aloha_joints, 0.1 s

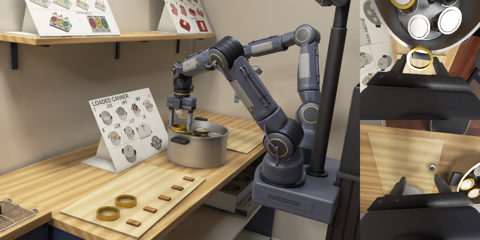R joints -15 13 -29 92 -14 72 -18, 431 -339 232, 0 0 -100, -17 99 0, 76. L joints -3 36 22 86 -33 73 126, 500 116 178, -1 1 -100, -100 -1 1, 70. Torso joints 537. Base. Camera -241 1505 613, 46 -85 -25, -87 -49 7
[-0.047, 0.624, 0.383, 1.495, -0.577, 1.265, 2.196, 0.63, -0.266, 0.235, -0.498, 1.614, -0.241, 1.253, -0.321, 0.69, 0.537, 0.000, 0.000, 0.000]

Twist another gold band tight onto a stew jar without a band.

[-0.152, 0.693, 0.353, 1.446, -0.567, 1.254, 2.546, 0.53, -0.265, 0.235, -0.498, 1.615, -0.240, 1.251, -0.321, 0.69, 0.538, 0.000, 0.000, 0.000]
